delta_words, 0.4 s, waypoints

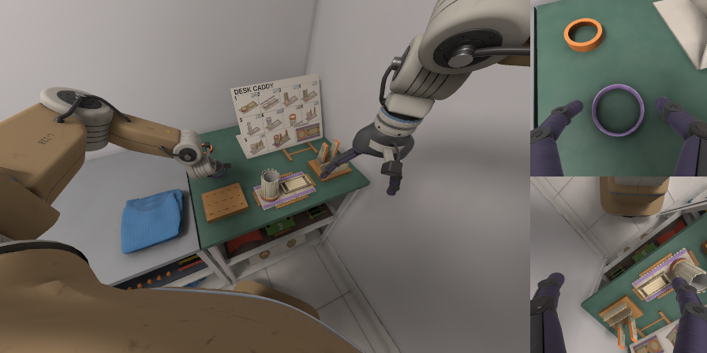R 211 320 251, 0 100 0, -95 0 32, 126, tips 0 -74 146, 0 74 147. L -210 549 509, -9 73 67, 99 0 13, 87, tips 0 52 146, 0 -51 147. Base. Head 19 50. Camera 587, 0 77 64, 100 0 0

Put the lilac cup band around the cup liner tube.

R right 0 tipaway 0i500500500 L left 1 down 22 away 1 tipaway 0 open 1t500501500i500500500 B500500500 E505501
